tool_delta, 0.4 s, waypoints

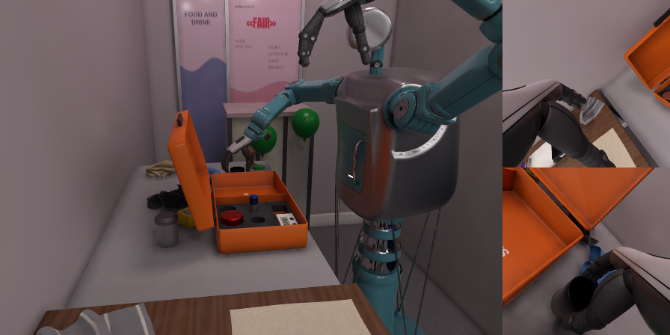R -56 476 1415, 0 100 0, -97 0 -23, 68, tips 15 6 125, 21 88 126, 4 89 125. L 152 25 701, 0 100 0, 99 0 15, 96, tips 15 12 123, 21 -106 124, 4 -106 125. Base. Camera 1340, 0 31 95, 100 0 0

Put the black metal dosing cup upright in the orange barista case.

R500500500500500500483t500509500i500489500m500489500 B500500500
